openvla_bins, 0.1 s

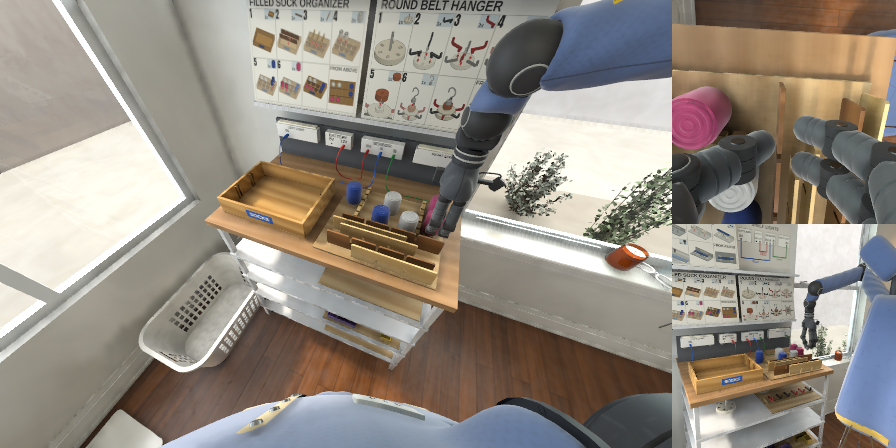R 264 1 581, -2 72 69, -39 63 -67, 13, tips 0 -19 177, 15 17 178, -15 17 178. Camera 547, 0 -68 -73

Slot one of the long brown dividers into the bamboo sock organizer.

128 131 131 128 128 128 22 128 128 128 128 128 128 128 128 128
